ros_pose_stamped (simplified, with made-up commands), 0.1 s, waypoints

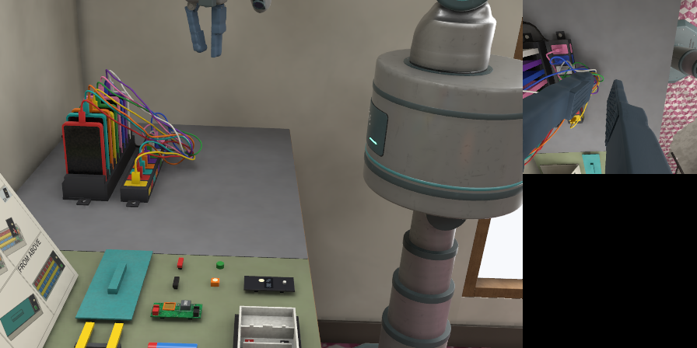R 508 -133 260, 0 0 -100, -94 35 0, 21. Base. Camera 444 1160 539, -4 -91 -40, -100 2 4
pose: {position: {x: 0.5076, y: -0.1329, z: 0.2601}, orientation: {x: 0.569, y: -0.822, z: 0.002, w: 0.001}}
gripper: {position: 0.0205}
base: {forward: 0.0000, left: 0.0000, turn_left: 0.000}

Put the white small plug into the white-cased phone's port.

finished: true
